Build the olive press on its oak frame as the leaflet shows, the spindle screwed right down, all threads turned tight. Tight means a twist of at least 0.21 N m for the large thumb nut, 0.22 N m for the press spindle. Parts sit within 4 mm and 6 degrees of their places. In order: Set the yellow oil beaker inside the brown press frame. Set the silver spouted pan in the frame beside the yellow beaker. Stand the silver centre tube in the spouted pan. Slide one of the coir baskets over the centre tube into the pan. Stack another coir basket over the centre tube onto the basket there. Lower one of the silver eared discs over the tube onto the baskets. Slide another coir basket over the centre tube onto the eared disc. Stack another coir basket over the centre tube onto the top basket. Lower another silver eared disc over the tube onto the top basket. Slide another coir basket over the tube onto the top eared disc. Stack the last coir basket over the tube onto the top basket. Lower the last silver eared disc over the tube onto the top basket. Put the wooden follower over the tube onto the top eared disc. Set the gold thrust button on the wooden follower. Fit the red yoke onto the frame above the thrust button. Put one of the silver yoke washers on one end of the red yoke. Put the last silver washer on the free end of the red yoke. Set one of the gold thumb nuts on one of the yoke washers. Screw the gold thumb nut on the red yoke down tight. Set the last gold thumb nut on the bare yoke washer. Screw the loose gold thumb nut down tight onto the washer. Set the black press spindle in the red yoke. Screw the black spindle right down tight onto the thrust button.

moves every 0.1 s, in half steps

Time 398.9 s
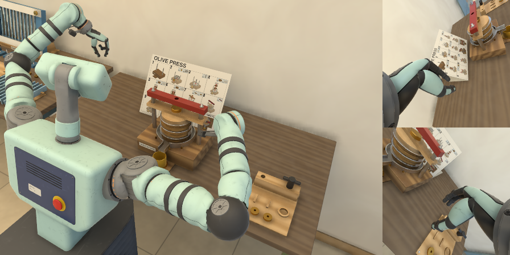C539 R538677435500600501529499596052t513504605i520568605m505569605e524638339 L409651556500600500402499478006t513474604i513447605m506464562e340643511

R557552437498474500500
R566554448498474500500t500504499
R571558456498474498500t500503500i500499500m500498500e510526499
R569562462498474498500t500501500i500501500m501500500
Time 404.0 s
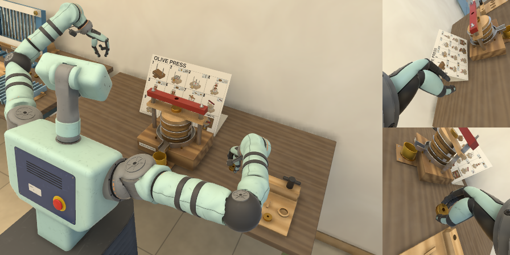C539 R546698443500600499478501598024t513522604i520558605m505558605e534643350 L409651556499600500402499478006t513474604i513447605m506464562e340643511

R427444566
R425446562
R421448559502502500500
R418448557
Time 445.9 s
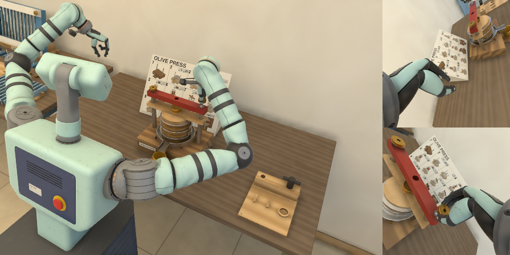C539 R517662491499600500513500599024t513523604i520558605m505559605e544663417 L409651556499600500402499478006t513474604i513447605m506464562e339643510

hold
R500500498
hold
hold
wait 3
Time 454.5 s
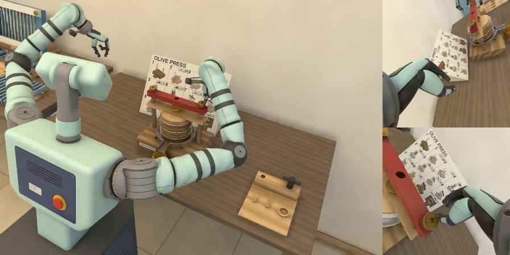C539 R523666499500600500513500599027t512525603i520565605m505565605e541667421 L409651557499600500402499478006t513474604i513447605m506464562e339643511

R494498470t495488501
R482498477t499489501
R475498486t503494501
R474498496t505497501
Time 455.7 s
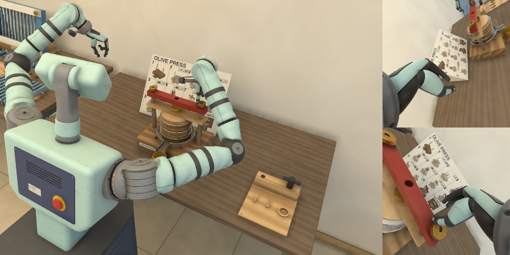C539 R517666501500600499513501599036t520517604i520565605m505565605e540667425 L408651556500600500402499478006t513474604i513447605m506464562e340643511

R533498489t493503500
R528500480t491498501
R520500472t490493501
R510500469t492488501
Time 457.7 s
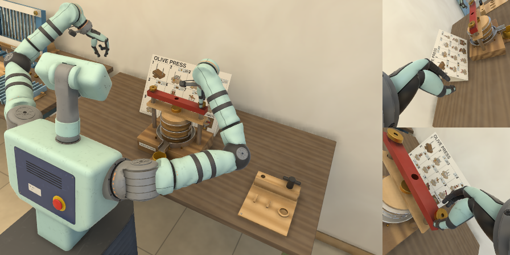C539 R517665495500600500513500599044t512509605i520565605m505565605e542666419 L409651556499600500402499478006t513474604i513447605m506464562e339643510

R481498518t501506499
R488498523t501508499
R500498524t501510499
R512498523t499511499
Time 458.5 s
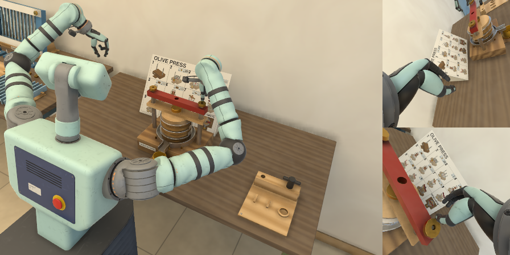C539 R520665501500600500513500599029t515523603i520565605m505565605e540666424 L409651556500600500402499478006t513474604i513447605m506464562e339643510

R520498476t494496501e507512485
R512498471t495493501e509510483
R500498470t497490501e509506483
R488498473t499489501
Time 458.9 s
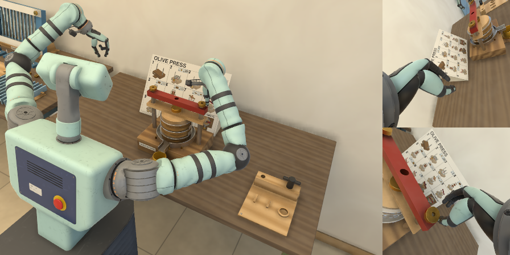C539 R522666496500600500512500599033t507520604i520565605m505565605e542667420 L409651556499600500402499478006t513474604i513447605m506464562e339643511

R478496480500500502500t502489501
R473496488t504491501
R470496500t506494500
R471496510t508498500
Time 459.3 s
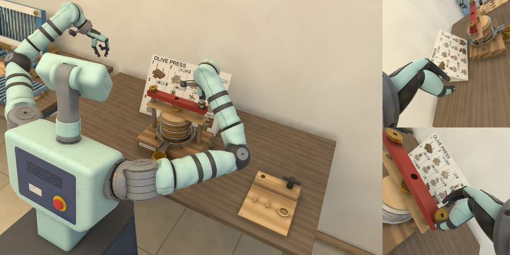C539 R517666495499600500512500599045t510507604i520565605m505565605e542666419 L409651556499600500402499478006t513474604i513447605m506464562e339643510

R479498518t506502500
R488498521t505506500
R500498522t502507500
R512498521t500508500
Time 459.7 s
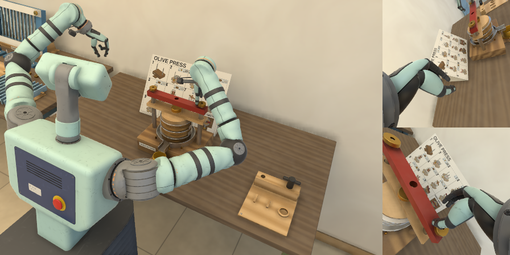C539 R515666500499600500512501599042t517510605i520565605m505565605e540666424 L409651556499600500402499478006t513474604i513447605m506464562e340643511

R521498514t498506500
R529498506t496506500
R534498495t493505500e500512498
R533498483t491501500e503512492
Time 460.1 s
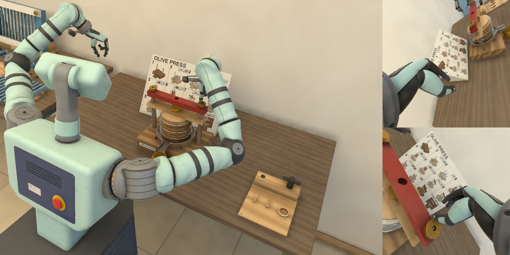C539 R520665501499600500513501599031t519521604i520565605m505565605e540667424 L408651557500600500402500478006t513474604i513447605m506464562e339643510

R524500474t489496500
R513500469t490492500
R501500468t493489501
R488498471t497488501
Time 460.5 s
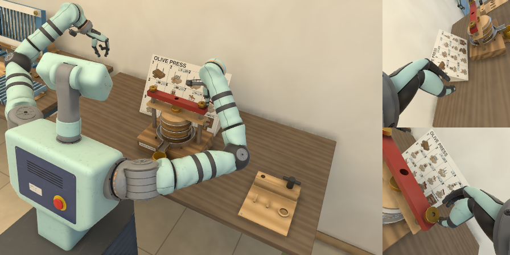C539 R522666496499600500513500599035t507517604i520565605m505565605e542667420 L409651556499600500402499478006t513474604i513447605m506464562e339643510

R478496480t500490501
R473496490t502494500
R472496500t504497500
R473498508t505500500
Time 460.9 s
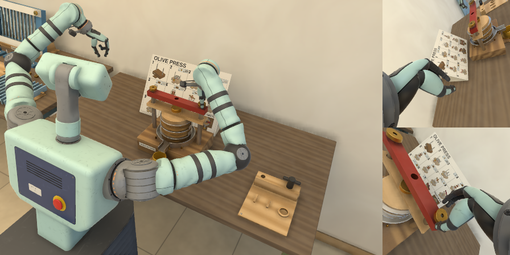C539 R517666495499600500513500599046t508507604i520565605m505565605e542666419 L409651556499600500402499478006t513474604i513447605m506464562e340643510

R479496516500500500500t506503501
R488498523t505505500
R500498524t504508500
R512498523t503512500
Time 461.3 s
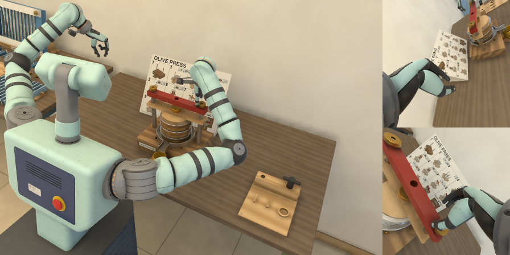C539 R515666500499600500512501599045t517507604i520565605m505565605e540666423 L409651556500600500402499478006t513474604i513447605m506464562e340643510

R521498516t499512500e491514515
R531498506t496511500
R534498495t493510499
R535500487t491509499
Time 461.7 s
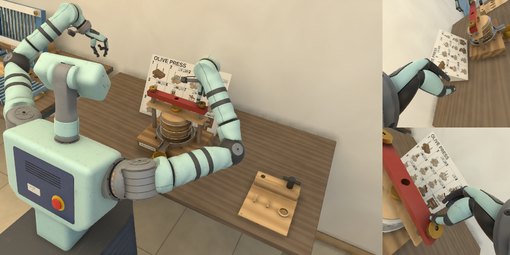C539 R518666501499600500513500599038t528514604i520565605m505565605e540667424 L408651556500600500402500478006t513474604i513447605m506464562e339643510

R532500479t487507499
R528500474t483504500
R519500468t478500501
R509498467t475495502
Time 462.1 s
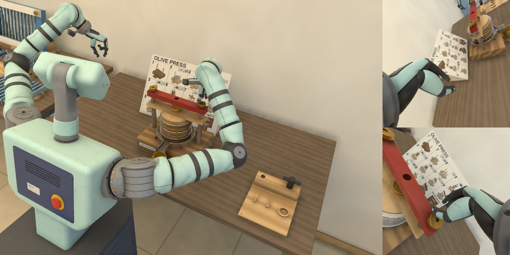C539 R519666497499600500514500599023t532529601i520565605m505565605e542667420 L408651557500600499403500478006t513474604i513447605m506464562e340643511

R500498472t472489502
R494498476t470482503
R498498470t470477502
R505496465t468472501
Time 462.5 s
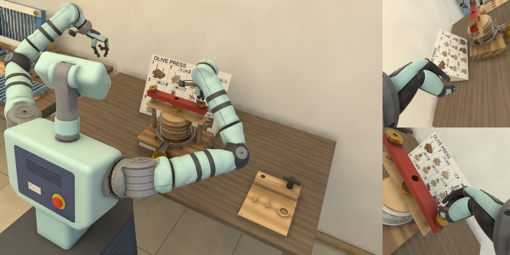C539 R516666495499600500513500599015t522537599i520565605m505565605e543666418 L408651557500600499403500478006t513474604i513447605m506464562e340643511

R511496469t467465501
Rt466460499
Rt466462495
Rt497491498
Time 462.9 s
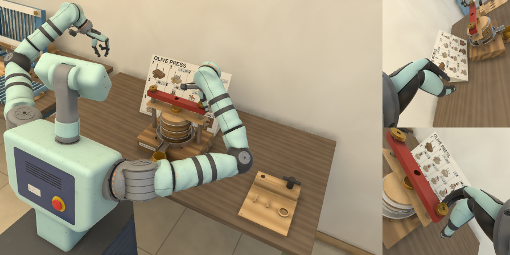C539 R519666490499600500513500599054t489498599i520565605m505565605e544666415 L410650555499600500402499478006t513474604i513447605m506464562e340643511

Rt517510504
Rt521516505
R492492499
R494494498t507506501
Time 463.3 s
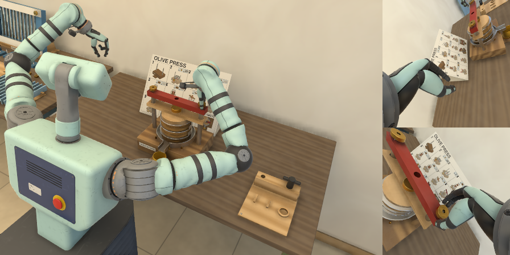C539 R517666492499600500513500599040t510512604i520565605m505565605e544665416 L408651556500600500402500478006t513474604i513447605m506464562e339643510

R496496500t504503500
R496496502
hold
hold
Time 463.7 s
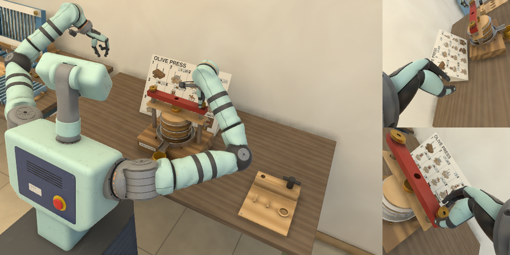C539 R517666493499600500513500599038t513514604i520565605m505565605e543665417 L409651556499600500402499478006t513474604i513447605m506464562e339643510

hold
hold
Rt500503500i500497500m500497500
Rt500504500i500496500m500496500
Ri500496500m500496500
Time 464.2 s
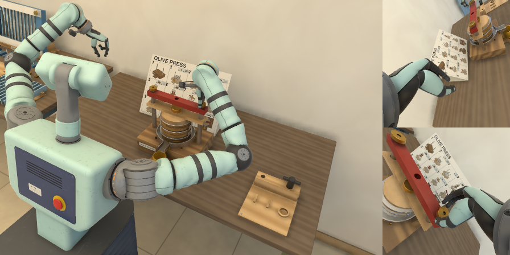C539 R516666492499600500513500599034t513516604i520562605m505563605e543665417 L409651556499600500402499478006t513474604i513447605m506464562e339643510

Rt500499500i500496500m500496500
Ri500496500m500496500
Ri500496500m500496500
Ri500496500m500496500
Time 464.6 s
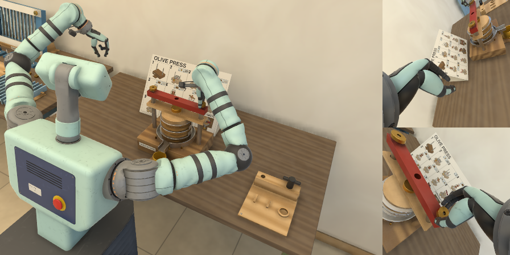C539 R516666492499600500513500599030t513515604i520558605m505558605e543665417 L409651556499600500402499478006t513474604i513447605m506464562e339643510

Ri500496500m500496500
Ri500496500m500501500
Ri500496500
Ri500496500
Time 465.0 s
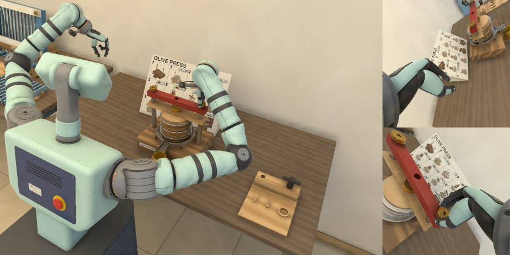C539 R516666493499600500513500599028t513514604i520553605m505557605e543665417 L409651556499600500402499478006t513474604i513447605m506464562e339643510

Ri500496500
Rt500508499i499498499m500497499
Rt501516498i499495498m500493498
R500496496500510500500t501516497i499494498e497504508
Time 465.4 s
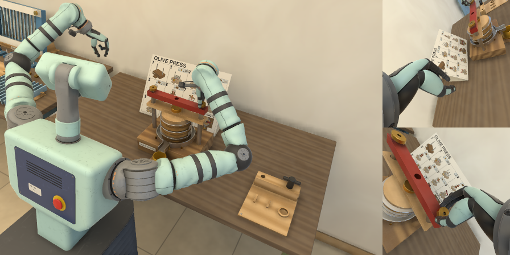C539 R516666492499600500514500599023t513518604i520551605m505556605e543665417 L409651556499600500402499478006t513474604i513447605m506464562e339643510

R502496498500536500500t501516497i499493498m500493498
R502498498500560500500t501518495i498491496m500491496
R502496496500570500500t501521493i498491496m500489495
R500496496500572500500t501523492i498489496m499487495
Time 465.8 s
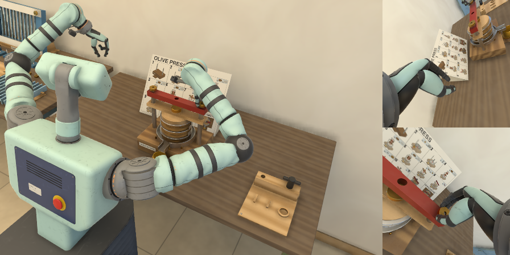C539 R516666493499600500555501584019t514521604i520550604m506557604e543656417 L409651556499600500402499478006t513474604i513447605m506464562e339643510

R500496496500572500500t501525491i498488495m499485494
R502496494500562500500t502526490i498488495m499484493e480444522
R499496492500536500500m499483492
R499496492t502528489i497485494m499479491
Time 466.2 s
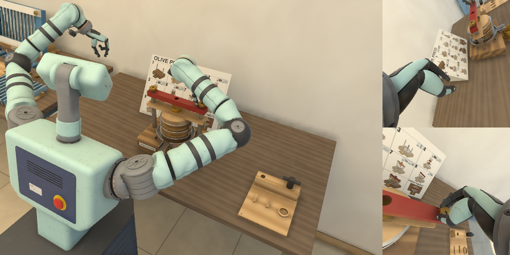C539 R516666493499600500581501559017t514524603i520548604m505558605e540644420 L409651557499600500402499478006t513474604i513447605m506464562e339643511

R499496492500502500500m499478491
hold
hold
R501496490
R502496494500500500500i498485494m494479490
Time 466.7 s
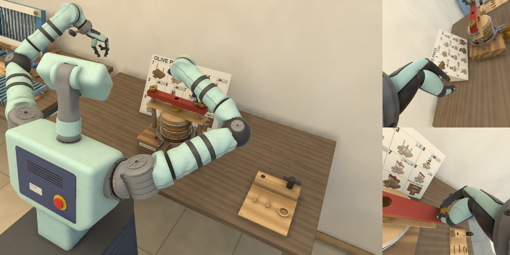C539 R516666493499600500581500558015t514524604i519548604m510556605e540644420 L409651557500600500402499478006t513474604i513447605m506464562e339643510

hold
hold
Rt501528488m500478490
hold
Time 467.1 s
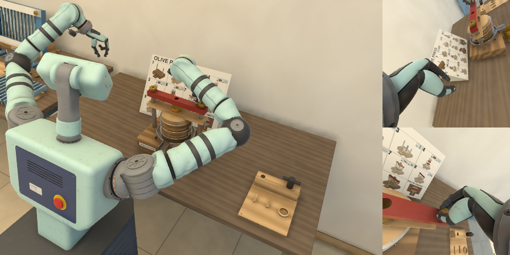C539 R516666494500600500581500558012t516526603i518545604m502555605e539644421 L409651557499600500402499478006t513474604i513447605m506464562e339643510

Rt499523491i499489496m502481492
Rt498509497i500495498m503491496
Rt498497500i500501500m503500500
Rt498496500i499503500m502501499
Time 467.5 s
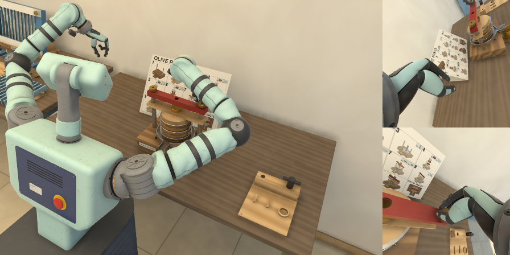C539 R516666494500600500581500558011t518528603i519545604m501557606e539644421 L409651557500600500402499478006t513474604i513447605m506464562e339643510

Rt498495500i499503500m501501499
Rt498496500i499502500m500500499
Rt499494500i500505500m500502499
Rt498490501i500517500m501508499
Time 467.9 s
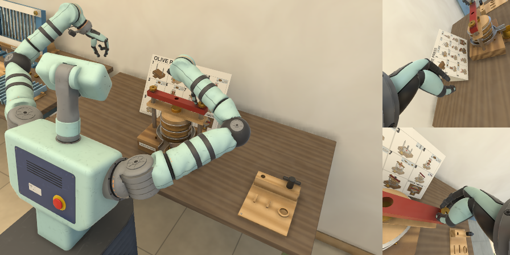C539 R516665494500600500581500558020t516523603i519549604m501560605e539644421 L408651556500600500402500478006t513474604i513447605m506464562e339643511

Rt498492501i500520500m503509499
Rt498494501m503505500
R498498498500496500500t498498501i501504501m503499501
R496498498498462500500i501498501
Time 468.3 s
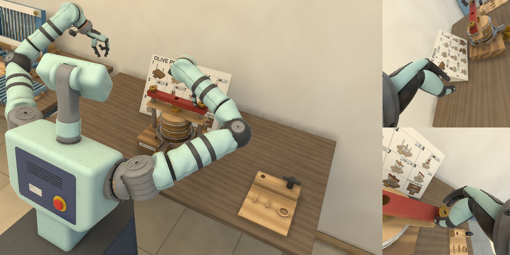C539 R517666493500600500581500559041t514514604i519568605m505567605e540644420 L409651556499600500402499478006t513474604i513447605m506464562e340643511

R498498496500420502500t499500500
R502498494502398502500e521606484
R505496494502396500500
R504498496502430500500e500564504
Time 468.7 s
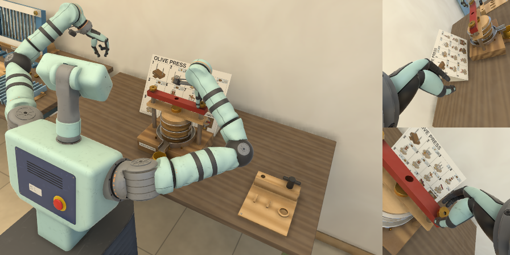C539 R516665492499600500525501597038t513514604i520565605m506565606e544663417 L409651556499600500402499478006t513474604i513447605m506464562e340643511

R500498498502472500500
hold
Rt500501500i500498500m500498500
Rt500504500i500495500m500494500
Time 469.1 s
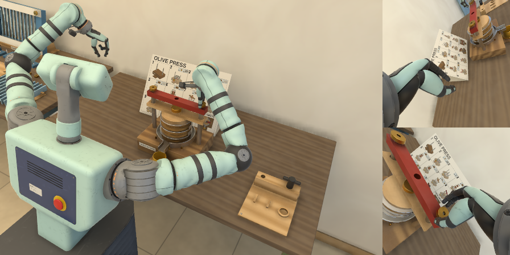C539 R517666493499600500512500599038t513514604i520564605m506565606e543666417 L409651556500600500402499478006t513474604i513447605m506464562e340643511

Ri500495500
Rt500504500i500494500m500494500
Rt500499500i500494500m500494500
Ri500494500m500494500
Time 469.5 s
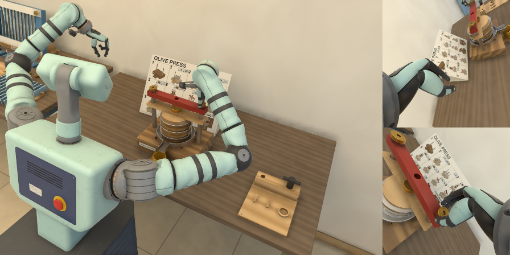C539 R517666492499600500513500599028t513517604i520557606m506557606e543666417 L409651556499600500402499478006t513474604i513447605m506464562e340643511

Ri500494500m500494500
Ri500494500m500499499
Ri500494500
Ri500494500
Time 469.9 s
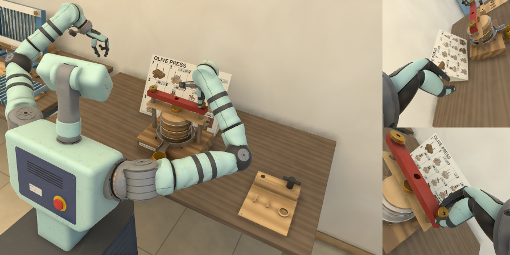C539 R517666493499600500513500599026t513515604i520551606m506555606e543666417 L409651556499600500402499478006t513474604i513447605m506464562e340643511

Rt500504500i499497499m500497499
Rt500514498i498494497m499493498
Rt501521495i498490495m499490496
Rt502524493i498488495m499488495
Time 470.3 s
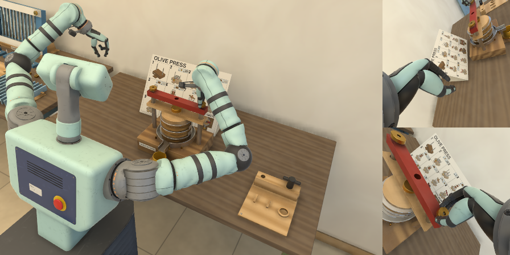C539 R516666493499600500513500599021t513518604i520549605m505554605e543666417 L409651556499600500402499478006t513474604i513447605m506464562e340643511

R500496496500502500500
R500496496500524500500t502524493i497488496m500487495
R500496498498552500500t502523493
R500496496498568498500t503525492i497487495m500486494e493446511
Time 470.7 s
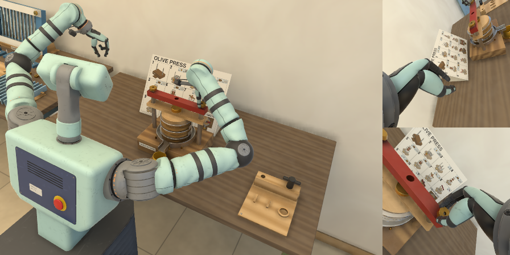C539 R516666493499600499537501593021t510519604i520548605m506555606e544661417 L409651556499600500402499478006t513474604i513447605m506464562e340643511

R502496496500572498500t506528490i497486494m499484493
R502496496500572500500t508530489i497485493m498481491
R500496494500572500500t510532488i497485493m497480491
R500496494500550500500m498479490
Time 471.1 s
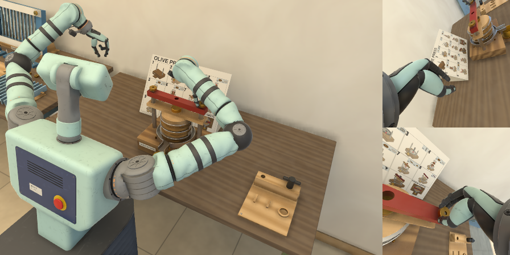C539 R516666493499600500578501562019t507520604i522546605m503557606e541646420 L409651557499600500402499478006t513474604i513447605m506464562e339643511

R499496492500520500500
hold
Rt512531488m494478489
R498496496500500500500
hold
Rt513532487m493477489
hold
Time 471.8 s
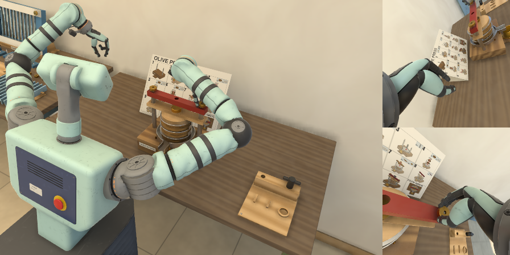C539 R517666493499600500581500559019t509520604i523546605m511556606e540644420 L409651556499600500402499478006t513474604i513447605m506464562e339643511

R500496496
Rt513532487m494477488
Rt502525489m494477487
Rt494512494i496491495m497484492
